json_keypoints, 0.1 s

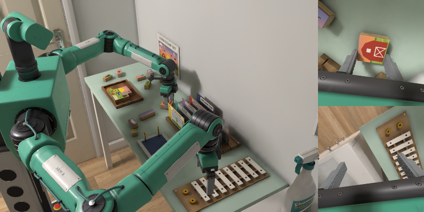R 601 -400 220, 0 0 -100, 0 100 0, 110. L 609 315 30, 1 -1 -100, 55 84 0, 55. Base. Camera 393 -1112 1004, 9 82 -57, 99 -15 -6
{"right": {"points": [601.3, -399.6, 340.3, 601.0, -464.6, 220.3, 601.0, -334.6, 220.3]}, "left": {"points": [607.7, 315.4, 149.6, 629.4, 346.0, 29.6, 588.2, 283.1, 29.6]}, "base": [0.0, 0.0, 0.000]}

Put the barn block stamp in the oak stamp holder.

{"right": {"points": [600.9, -399.7, 340.4, 600.7, -464.7, 220.4, 600.7, -334.7, 220.4]}, "left": {"points": [607.9, 314.5, 149.7, 626.1, 340.3, 29.7, 591.5, 287.6, 29.7]}, "base": [0.0, 0.1, 0.000]}
